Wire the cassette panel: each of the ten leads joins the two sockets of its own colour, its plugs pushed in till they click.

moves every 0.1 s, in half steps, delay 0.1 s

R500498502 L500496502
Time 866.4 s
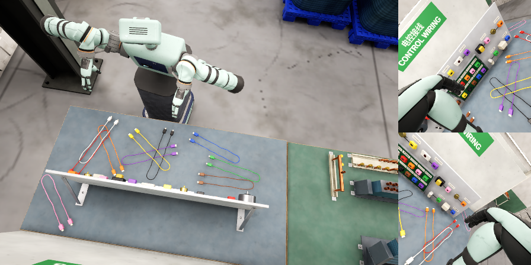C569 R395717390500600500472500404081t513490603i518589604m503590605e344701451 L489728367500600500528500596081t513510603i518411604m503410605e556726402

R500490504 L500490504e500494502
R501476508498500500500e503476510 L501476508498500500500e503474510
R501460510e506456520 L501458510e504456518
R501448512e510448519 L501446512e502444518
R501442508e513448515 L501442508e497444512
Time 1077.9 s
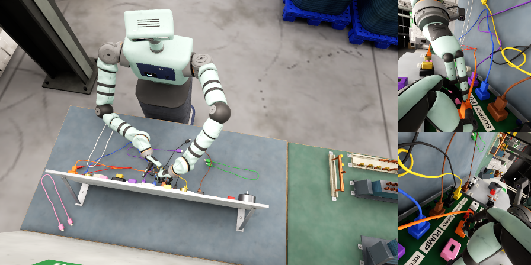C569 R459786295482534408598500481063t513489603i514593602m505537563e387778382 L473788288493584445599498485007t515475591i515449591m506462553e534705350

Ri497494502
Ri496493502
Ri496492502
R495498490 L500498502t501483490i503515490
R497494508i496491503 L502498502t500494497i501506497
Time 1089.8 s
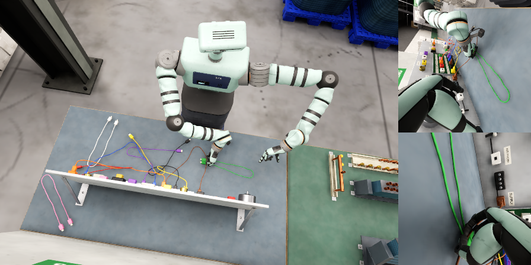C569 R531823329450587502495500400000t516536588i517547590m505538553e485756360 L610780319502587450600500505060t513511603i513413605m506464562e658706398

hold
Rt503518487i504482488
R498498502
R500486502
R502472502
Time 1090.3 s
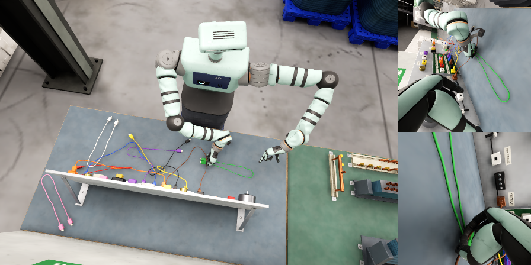C569 R531823329450587502495500400000t515536589i516546590m505538553e485756360 L610780319502587450600500505060t513511603i513413605m506464562e658706398

R496462500t502513491i503487491m500500502
R484458501t501500498i501498497m500499504
R472466504t500490501i499507500m500499508
R466482505t500488502i499509501m500499504
R476492504t499487502i498510501m500500505
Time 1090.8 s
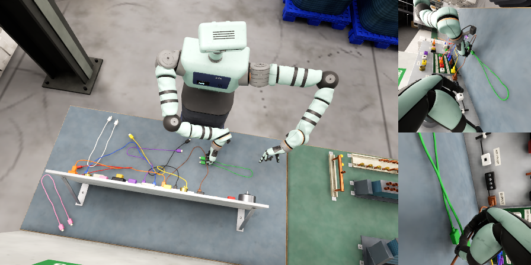C569 R527814329451587502495500400000t515532589i516549590m505536559e478750357 L610780319502587450600500505060t513511603i513413605m506464562e658706398

Rt499493501i498507501m500500503
Rt500498500
R500496502t500501500 L500496504
hold
hold
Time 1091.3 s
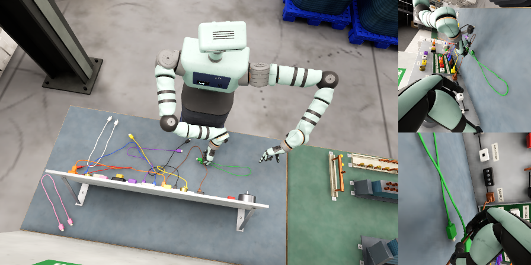C569 R525814329450587502495500400011t515523590i514558592m505536562e478750357 L610780319502587450600500505060t513511603i513413605m506464562e659706398

Ri500499500
R494500499i500498500
R483506493
R475512492i500498500
R471516492
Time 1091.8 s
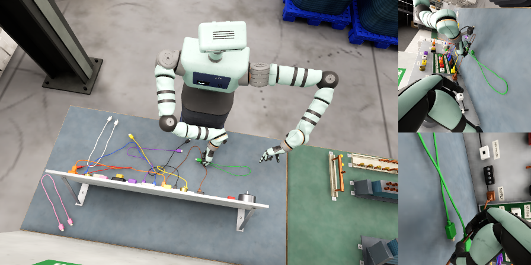C569 R523816327450587503495500400009t515524590i514556592m505536562e475751357 L610780319502587450600500505060t513511603i513413605m506464562e659706398

R471518494
R474518500
R480516504t499494500i499506499
R484512503t499493500i499507499
R492508503i499506500
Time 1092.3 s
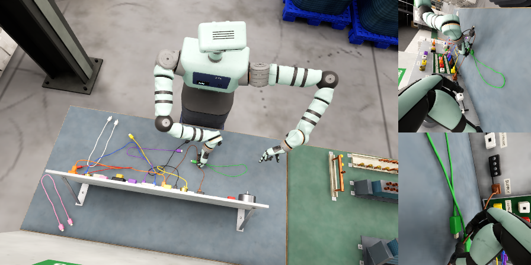C569 R517821326450587503495500400013t514522590i514558591m505536562e471753358 L610780319502587450600500505060t513511603i513413605m506464562e659706398

R506502499
R520498496
R528494496
R524482496
R510460497
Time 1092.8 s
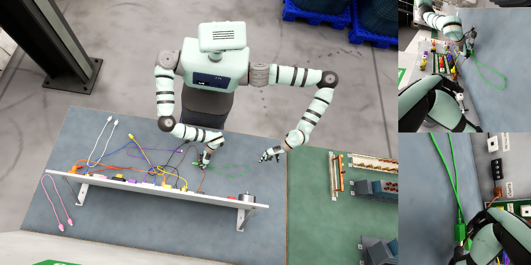C569 R521821325450587503495500400019t514517590i514562592m505536562e475754359 L610780319502587450600500505060t513511603i513413605m506464562e659706398

R492454503
R469466509
R453478512
R453488510
R467494509i500499499
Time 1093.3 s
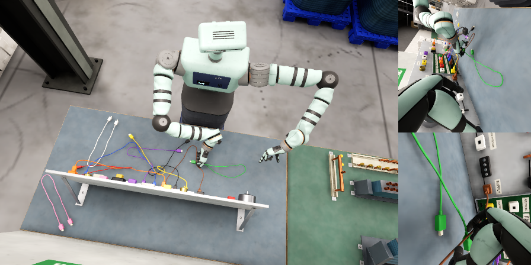C569 R515813326451587502495500400019t514517590i514562592m505536562e469749357 L610780319502587450600500505060t513511603i513413605m506464562e659706398

R484496505
hold
hold
Ri500500501
hold
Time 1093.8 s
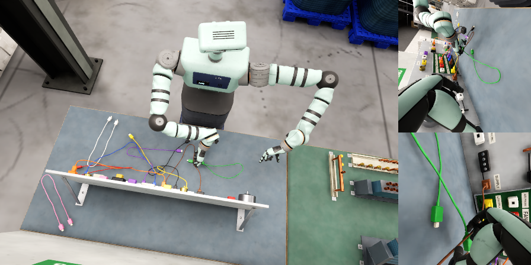C569 R512813327450587503495500400019t514517590i514561591m505536562e465748357 L610780319502587450600500505060t513511603i513413605m506464562e659706398

R498500502
R498506502
R498514502
R498524502
R498526502
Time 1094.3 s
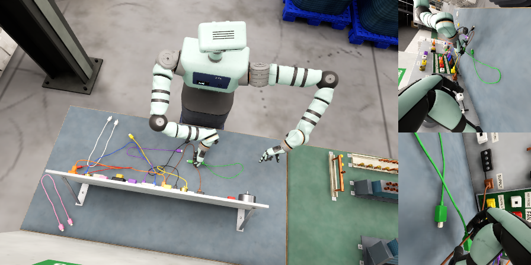C569 R512816327450587503495500400019t514517590i514561592m505536562e465750357 L610780319502587450600500505060t513511603i513413605m506464562e659706398

R498522504
R498512502
hold
hold
hold
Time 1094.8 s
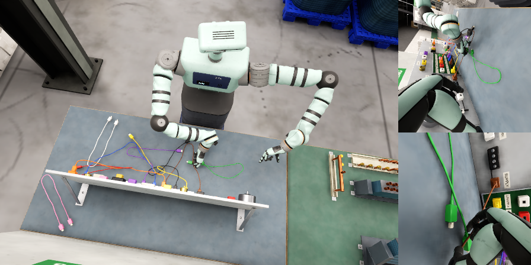C569 R512820327450587503495500400019t514517590i514561592m505536562e466753358 L610780319502587450600500505060t513511603i513413605m506464562e659706398

hold
Rt500499501i500501501
Rt500496506i500506507m499501508
Rt500487512i501516512m499510527
Rt502478512i502520511m498534540
Rt499477507i504520505m499545534
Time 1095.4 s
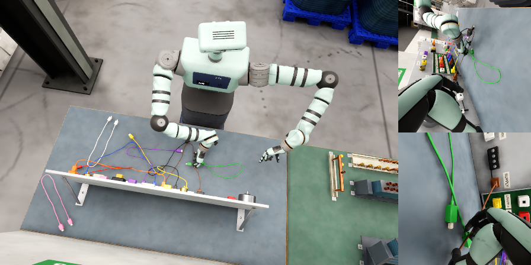C569 R512820327450587503495500400034t514509600i514573602m504540581e466753358 L610780319502587450600500505060t513511603i513413605m506464562e659706398

Rt500485502i502511501m499539516
R498500502t499492499i503507499m500526502
Ri503503499m500513499
Ri504502499m500508499
Rt499500500m500506500
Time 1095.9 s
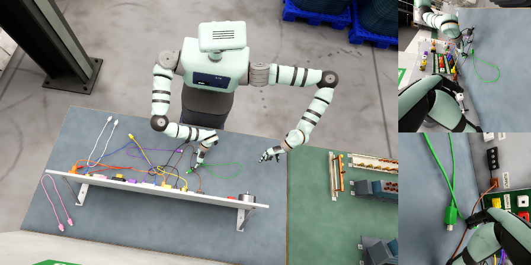C569 R512820327450587502495499400081t514490603i516590604m503586605e466753358 L610780319502587450600500505060t513511603i513413605m506464562e658706398

hold
R498498502i503501500
R498492502i503501500m500503499
R498482502
R500468502
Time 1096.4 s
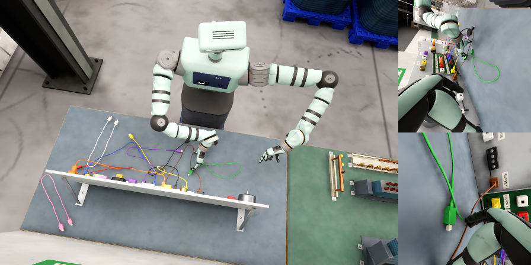C569 R512819327450587502495499400081t513489603i519591604m503590606e466752358 L610780319502587450600500505060t513511603i513413605m506464562e659706398

R498458502i499499500m500499500
R498454504
R498458502i498499500m500498500
R498470502
R498482502i498500500m500499500
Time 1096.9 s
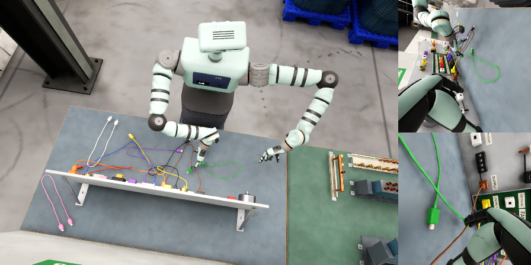C569 R512810327450587502495500400081t513490603i519589604m503590605e464746356 L610780319502587450600500505060t513511603i513413605m506464562e659706398

hold
hold
Rm500500501
hold
hold
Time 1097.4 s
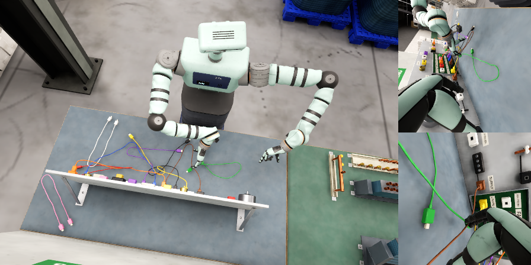C569 R512808327450587503495500400081t513490603i517589604m503590605e464745356 L610780319502587450600500505060t513511603i513413605m506464562e659706398

hold
hold
Ri500501500
Ri499500500m500489498
Ri497500500m500464489
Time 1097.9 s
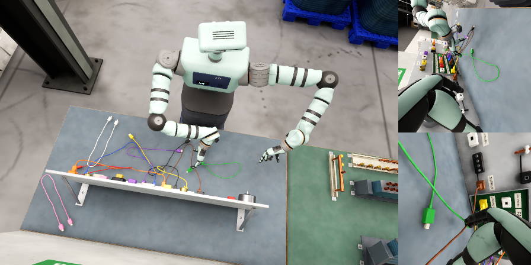C569 R512808327450587503495500400081t513490603i517589604m503590606e464745356 L610780319502587450600500505060t513511603i513413605m506464562e659706398

Ri496500500m501451469
Rm502462460
hold
hold
Rm500499495
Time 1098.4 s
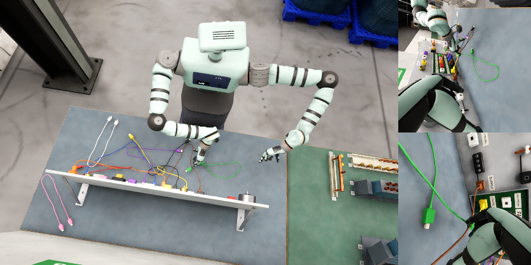C569 R512808327450587503495500400061t513490603i514589604m505538567e464745356 L610780319502587450600500505060t513511603i513413605m506464562e659706398

hold
R498498504502498500500 L490496503
R497500508504496498500 L478500502502502498500
R493504515506490496500 L456506500508506497500e482480453
R490510521509484493500 L427510496512508495500e470482426
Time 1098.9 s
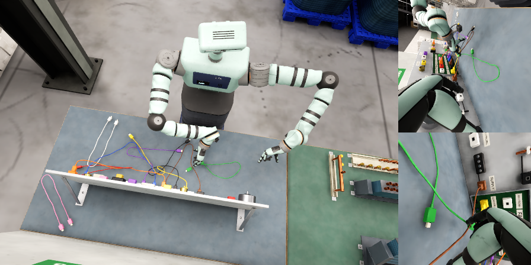C569 R512808328451587503496502400061t513490603i513589604m505537563e463745356 L608781319502587451600500504060t513511603i513413605m506464562e658705396

R486516525513480493500 L405516494514510495500e458484409
R486518529518476494500 L391518493514512495500e447486402
R488518527516478495500 L385520494514512495500e437498399
R492516521512484495500 L385520494516512495500e423498400
R493516515508490497500 L385520494515512493500e409498403
